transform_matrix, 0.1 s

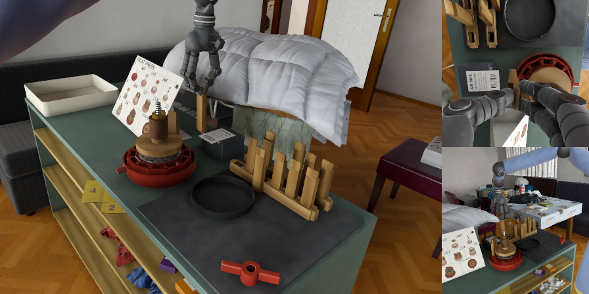R 803 155 287, -3 0 -100, -100 4 3, 2, tips 0 -12 176, 15 13 177, -15 12 178. Base. Camera 229 -636 600, 57 68 -47, 78 -62 6
matrix: -0.036 -0.999 -0.027 0.803 -0.999 0.036 -0.002 0.155 0.003 0.026 -1.000 0.287; gripper: 0.002; thumb: 0.000 -0.012 0.176; index: 0.015 0.013 0.177; middle: -0.015 0.012 0.178
base: 0.000 0.000 0.000

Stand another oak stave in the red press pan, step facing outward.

matrix: -0.045 -0.998 -0.034 0.778 -0.999 0.044 0.005 0.190 -0.003 0.034 -0.999 0.261; gripper: 0.000; thumb: 0.000 0.016 0.160; index: 0.015 -0.009 0.168; middle: -0.015 -0.010 0.167
